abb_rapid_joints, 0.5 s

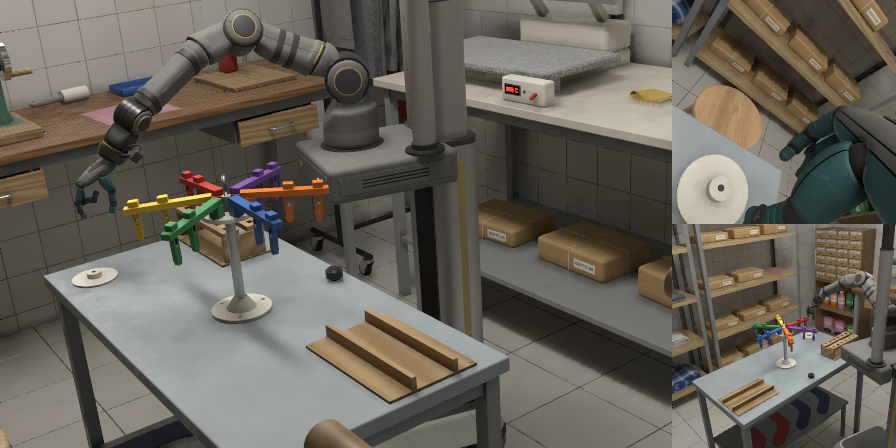R joints 14 55 33 74 -61 28 45, 663 70 153, 1 -1 -100, 100 1 1, 30, tips 13 10 104, 13 69 105, 5 36 62. Torso joints 579. Base. Camera 685 2015 775, -25 -90 -35, -95 30 -9
MoveAbsJ [13.7,54.6,32.5,73.7,-60.7,28.3,45.0], vmax, fine, tool0;
g_MoveTo 30.3;
Set_thumb [12.8,9.9,104.5];
Set_index [12.6,69.3,104.9];
Set_middle [5.5,36.3,62.0];
Set_torso [579.3];
Set_base [0.0,0.0,0.0];

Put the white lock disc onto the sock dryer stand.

MoveAbsJ [8.2,75.0,29.3,53.5,-60.9,25.3,40.2], vmax, fine, tool0;
g_MoveTo 30.5;
Set_thumb [12.9,9.8,104.5];
Set_index [12.6,69.5,104.9];
Set_middle [5.5,36.2,61.3];
